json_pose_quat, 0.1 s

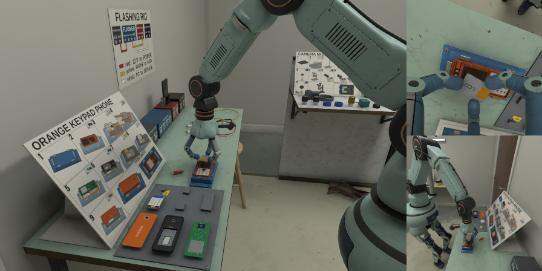R 492 -154 49, 0 0 -100, -2 100 0, 35, tips 0 -26 133, 22 12 133, -22 12 133. Base. Camera 171 577 496, 37 -83 -41, -91 -40 -1
{"arm": {"position": [0.492, -0.154, 0.049], "rotation": [0.001, 0.011, -1.000, -0.001], "gripper": 0.035, "thumb": [0.000, -0.026, 0.133], "index": [0.022, 0.012, 0.133], "middle": [-0.022, 0.012, 0.133]}, "base": [0.000, 0.000, 0.000]}

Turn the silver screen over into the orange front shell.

{"arm": {"position": [0.492, -0.159, 0.045], "rotation": [-0.001, 0.098, -0.995, 0.003], "gripper": 0.020, "thumb": [0.000, -0.025, 0.132], "index": [0.018, 0.011, 0.131], "middle": [-0.018, 0.011, 0.131]}}
